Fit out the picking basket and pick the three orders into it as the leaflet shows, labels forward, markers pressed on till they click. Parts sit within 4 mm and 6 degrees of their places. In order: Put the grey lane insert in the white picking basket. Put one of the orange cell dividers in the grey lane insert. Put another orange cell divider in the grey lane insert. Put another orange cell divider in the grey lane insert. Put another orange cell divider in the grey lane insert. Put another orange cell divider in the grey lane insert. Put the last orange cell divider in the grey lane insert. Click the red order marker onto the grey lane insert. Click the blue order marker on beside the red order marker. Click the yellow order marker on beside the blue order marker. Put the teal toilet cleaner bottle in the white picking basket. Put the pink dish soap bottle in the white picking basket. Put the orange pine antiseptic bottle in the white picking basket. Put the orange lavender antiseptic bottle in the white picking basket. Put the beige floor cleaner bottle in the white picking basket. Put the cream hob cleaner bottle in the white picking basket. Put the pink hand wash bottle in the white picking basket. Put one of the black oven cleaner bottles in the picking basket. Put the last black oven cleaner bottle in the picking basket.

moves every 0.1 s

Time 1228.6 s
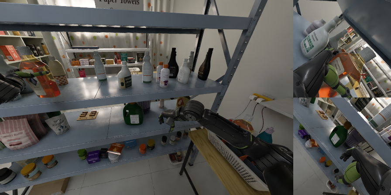C530 R530605348497600508447492585057t515511624i524582625m506583625r490540566l478539559e609585291 L358534375513500599599500487096t515535608i521373609m504372610r488371606l470376585e376564255 E493530

hold
Li500505504m500504504r500504504l501504504
Li500505504m500505504r500504504l501502502
Lt500499501m500505504r500504504
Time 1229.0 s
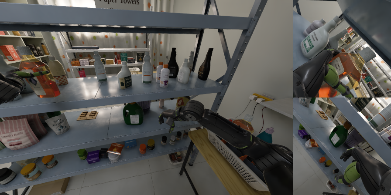C530 R530605348497600508447492585057t515511624i524582625m506583625r490540566l478539559e609585291 L358534375513500599599500487096t515529613i521380615m504378615r488377612l471382591e376564255 E493530

Lt500498501i500505504m500505504r500506504l500502502
Lt500498501i500505503m500505503r500506504l500502503
Lt500497502i500505504m500505504r500506504
Lt500497502i500505503m500505503r500505503l500503503
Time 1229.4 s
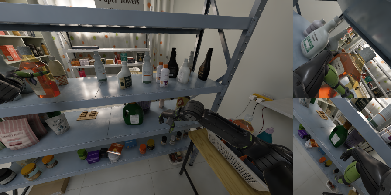C530 R530605348497600508447492585057t515511624i524582625m506583625r490540566l478539559e609585291 L358534375513500599599500487096t515526615i521384619m504384620r488385617l472384593e376564255 E493530

Lt500496502i500500499m500505503r500506503l500504504
Lt500496502i500499499m500505503r500505503l500504504
Lt500496503m500505503r500505503l500505504
Lt500496503m500500499r500499500l500504503
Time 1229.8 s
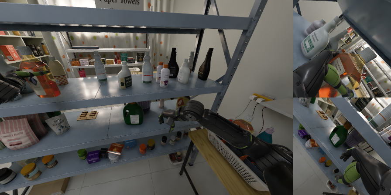C530 R530605348497600508447492585057t515511624i524582625m506583625r490540566l478539559e609585291 L358534375513500599599500487096t515522618i521383618m504388623r488389620l472390598e376564255 E493530

Lt500495502i500503502m500503501r500502501l500505504
Lt501481505i500511504m500507501r500504501
Lt501468506i499518505m500513502r500507502
Lt501462506i499518505m500515502r500508502
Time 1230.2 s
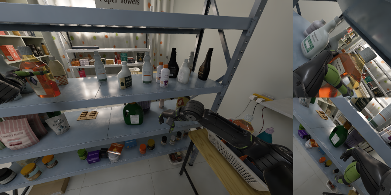C530 R530605348497600508447492585057t515511624i524582625m506583625r490540566l478539559e609585291 L358535375513500599599500487096t515519619i521388620m504389622r488389620l472393601e376564255 E493530

Lt501462506i499517505m500515503l500504503
L502496500t501461505i500517505m500515503
L503491500
L503487500l501502501
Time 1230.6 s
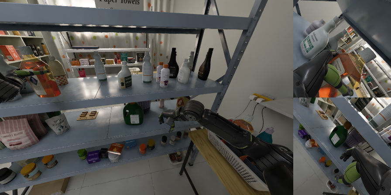C530 R530605348497600508447492585057t515511624i524582625m506583625r490540566l478539559e609585291 L358534376513501599599500487096t514519619i520388620m503389623r487389620l471394601e376564255 E493530

L503483499501500500500
L503483496
L503486495
L502491496e500495500
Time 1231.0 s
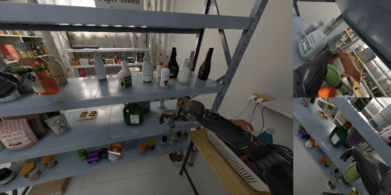C530 R530605348497600508447492585057t515511624i524582625m506583625r490540566l478539559e609585290 L358530375513500599599500487096t514518620i520388620m503388623r487389619l471393600e377563255 E493530

hold
Lm502517502l500502502
hold
Lt501464504m502518503r502509503l500504502
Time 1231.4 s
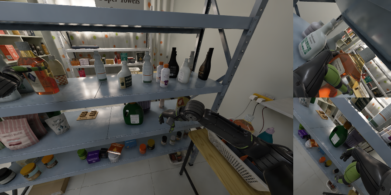C530 R530605348497600508447492585057t515511624i524582625m506583625r490540566l478539559e609585290 L358530375513500599599500487096t514517621i520387619m503388623r487388619l471393600e377561255 E493530

Ll501505503
L504494497
hold
hold
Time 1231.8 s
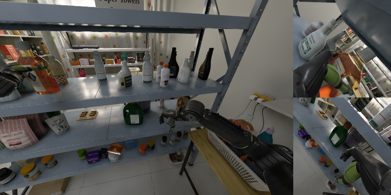C530 R530605348497600508447492585057t515511624i524582625m506583625r490540566l478539559e609585290 L359529375513500599599500487096t515518621i520387620m503388623r487389620l471394601e376561255 E493530

hold
R501491500500498500500t500490500i500510500m500509500 L500496484t499465503r502510503l501503502
R500481501500497500500t500489500i500511500m500511500 L498495468
R500473500500495499500 L495494454
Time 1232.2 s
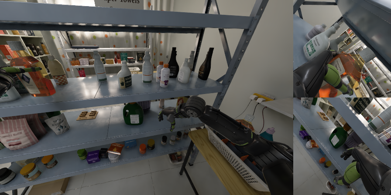C530 R530600348497600508444492583074t515502624i524592625m506592625r490540566l478539559e608584291 L358529366513500599599500487096t514517621i520387620m503388623r487389620l471393601e374561248 E493530

R499469500500494499500 L498493449
R499466502500494499500 L511492453500502501500
R500465503499494499500 L528491462500505501500
R501466504499494499500 L542490480501506501500
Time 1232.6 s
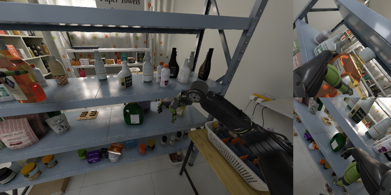C530 R529585350499600507437494577078t515500624i524593625m506594625r490540566l478539559e606577298 L365527349516500599599500484096t514517621i520387620m503388623r487389620l471393601e370560231 E493530

R500465504499493499500 L551490495500507500500e499498502
R499465504499493499500 L554489502500507500500t499466504r502511503l500504503e500498513
R499465503500493499500 L554489502501507501500
R499465501500494499500 L552490501501507501500
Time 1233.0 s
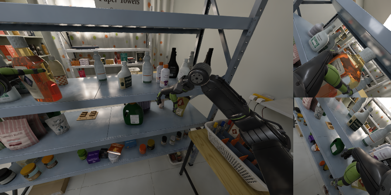C530 R528571352500600505429496570078t515500624i524593625m506594625r490540566l478539559e600569302 L387525349526500597597501474096t513518621i520387620m503388623r487389620l470393601e370560234 E493530

R499464501500494499500 L552488500500507500500
R499464502500493499500 L552487500500507500500t501467504l500503502
R499465502500493499500 L553489501501507500500e507498529
R500465503499494499500 L554490502501507501500
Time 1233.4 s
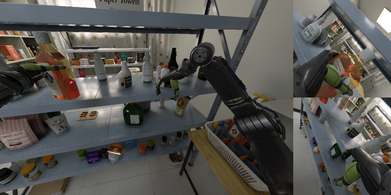C530 R527555354501600505422498562078t515500624i524593625m506594625r490540566l478539559e594560307 L410521350536500593593500464096t513518620i520388620m503388623r487389620l470393601e373560246 E493530

R500466503499494499500 L553490501500508501500
R499468502500494499500 L553492500500508500500
R499471500500494499500 L552496500501508500500e514496531
R500477500500496499500 L551501500501509500500e514497527
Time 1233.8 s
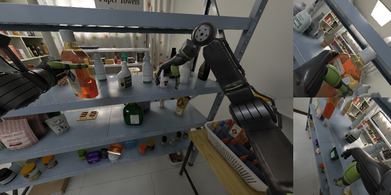C530 R526543355502600504417500555078t515500624i524593625m506594625r490540566l478539559e587550309 L433521351547500588588500453096t513518620i520388620m503388623r487389620l470393601e378559259 E493530

R501483500501497499500 L550506500501509501500t502468504i502518505r501512503l500504503e515502526
R501491499 L550514500500510501500e514508523
Re497498501 L548519499500511500500e514510520
L544523498500511500500e513512516
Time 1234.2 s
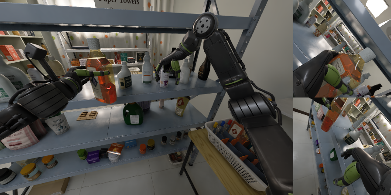C530 R526539355503600505416500554078t515500624i524593625m506594625r490540566l478539559e584546309 L454528351560500580580500440096t514518620i520388620m503388623r487389620l470394601e384561269 E493530

L542527498500511501500e513522515
L540530498501511500500t500468504m502518502l500502501e517533515
L539530498501511500500e521539514
L539530498500511500500e520537511
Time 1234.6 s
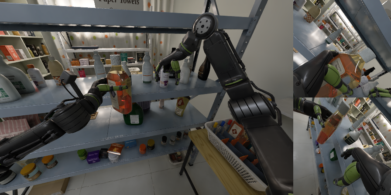C530 R526539355503600505416500554078t515500624i524593625m506594625r490540566l478539559e584546309 L472543350572501569569500428096t514518620i520388620m503388623r487389620l470393601e391574275 E493530

L540530498500511500500e522537509
L540529498501511500500
L540530498501511500500
L539530498500511500500
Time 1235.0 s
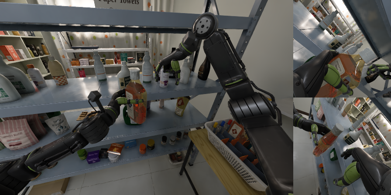C530 R526539355503600505416500554078t515500624i524593625m506594625r490540566l478539559e584546309 L490557350583500556556500417096t514518620i520388620m503388623r487389620l470393601e400589278 E493530

L536528498500510500500t500469504m502518503l500502501
L531523498500509500500e520524500
L522516498500506500500e516519499
L511507498501503500500e508509500
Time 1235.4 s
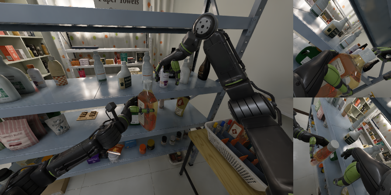C530 R526539355503600505416500554078t515500624i524593625m506594625r490540566l478539559e584546309 L502567350589500546546500411096t513518620i520388620m503388623r487389620l470393601e408599278 E493530

Le501501501
hold
hold
Lt500470504
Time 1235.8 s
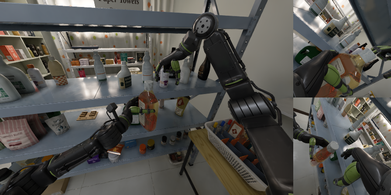C530 R526539355503600505416500554078t515500624i524593625m506594625r490540566l478539559e584546309 L503567350589500546546500411096t513518620i520388620m503388623r487389620l470393601e408599278 E493530

hold
L499497498
R499498497 L497498499
hold
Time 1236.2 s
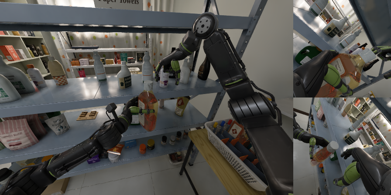C530 R526539355503600505416500554078t515500624i524593625m506594625r490540566l478539559e584546309 L502568350589500546546500411096t513518620i520388620m503388623r487389620l470393601e408599278 E493530

hold
hold
hold
B501499496
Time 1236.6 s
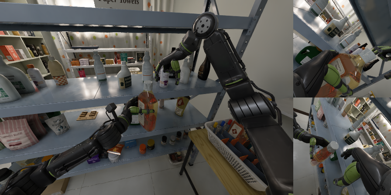C530 R526539355503600505416500554078t515500624i524593625m506594625r490540566l478539559e584546310 L502568350589500546546500411096t513518620i520388620m503388623r487389620l470393600e408599278 E493530

Lt501470504m502519503r502513504 B504495486
B509490471
B513485457
R505501502499500501500 L505498501t502470504r501514504 B516481445
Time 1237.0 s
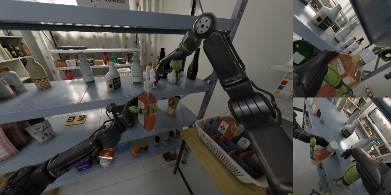C530 R526539356503600505416500554078t515500624i524593625m506594625r490540566l478539559e582546311 L502568350589500546546500411096t513518620i520388620m503388624r487389620l470393600e407599276 E493530

B518478436
B519476431
B520475430
R500497495 B519476432
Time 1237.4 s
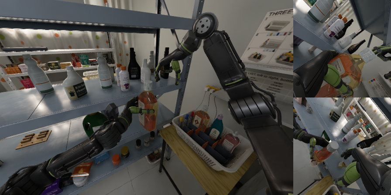C530 R526539355503600504416500554078t515500624i524593625m506594625r490540566l478539559e580546310 L502568349589500546546500411096t514518620i520388620m503389624r487390620l470394601e405599274 E493530

B517478436
B515482446
B512486458
B508491472
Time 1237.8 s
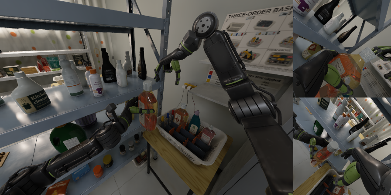C530 R526539355502600504416500554078t515500624i524593625m506594625r490540566l478539559e581546309 L502568349589500546546500411096t514518620i520388620m503389624r487390621l470394601e406599275 E493530

B504496487
Lt500470504r502515504
hold
hold
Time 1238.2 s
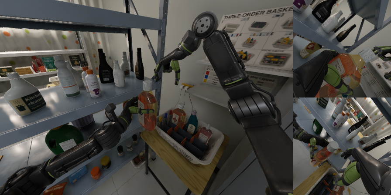C530 R526539355503600504416500554078t515500624i524593625m506594625r490540566l478539559e584546310 L502567349589500546546500411096t514518620i520388620m503389624r487390621l470394601e408599278 E493530

hold
hold
hold
hold
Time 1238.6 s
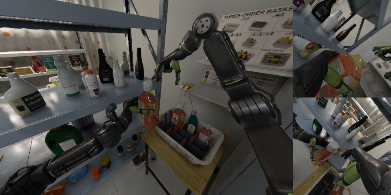C530 R526539355503600504416500554078t515500624i524593625m506594625r490540566l478539559e583546309 L502568350589500546546500411096t514518620i520388620m503389624r487390621l470394601e408599278 E493530

hold
R498498497 L508505500500499499500
R498498498500499500500 L518514502500497499500
R498498499500498500500 L526522504500496499500
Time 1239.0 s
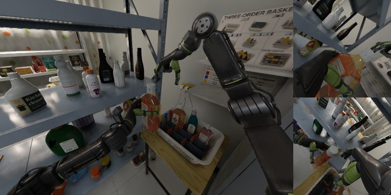C530 R526539355503600504415500553078t515500624i524593625m506594625r490540566l478539559e583546310 L507572351587500548548500413096t514518620i520388620m503389624r487390621l470394601e413603279 E493530

R498497498501498500500 L530525505501495499500
L531527505501495499500e544532492
R499498498 L529524504501495498500e542527490
L523520502500496498500
